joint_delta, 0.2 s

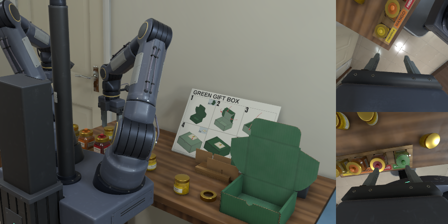R joints -42 46 18 99 -28 57 79, 306 128 158, 0 0 -100, -6 -100 0, 76. L joints 21 -17 -11 120 -22 67 -88, 230 400 241, 0 0 -100, -89 -45 0, 70. Torso joints 541. Base. Camera -708 -857 686, 78 54 -31, 58 -81 4

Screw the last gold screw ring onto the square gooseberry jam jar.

R573437526588477480395500 L500499500498500502500500 T499
